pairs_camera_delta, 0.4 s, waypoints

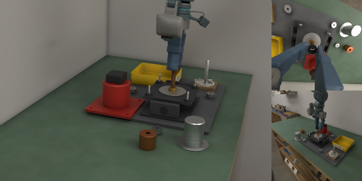R 105 -69 1157, -8 97 24, -31 20 -93, 26. Camera 488, 4 -93 -36

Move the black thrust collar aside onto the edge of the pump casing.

position x=+50 y=-26 z=+16 rotation rx=+0.0 ry=+0.0 rz=+0.1 grip=-26
